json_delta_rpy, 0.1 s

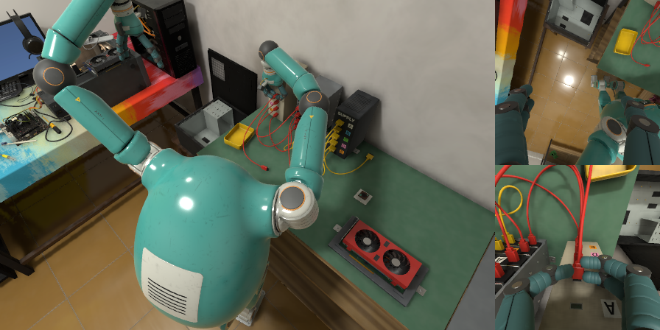R 634 27 940, 16 -8 -98, 26 97 -3, 9, tips 0 -13 130, 12 12 130, -12 13 131. L 328 389 1221, 0 0 -100, 0 -100 0, 126, tips 0 75 145, 12 -74 147, -12 -74 147. Base. Camera -291 -296 1722, 55 28 -79, 41 -91 -4

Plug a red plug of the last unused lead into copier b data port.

{"right": {"position": {"x": 2.3, "y": -0.7, "z": 0.1}, "grip": 0.00}}
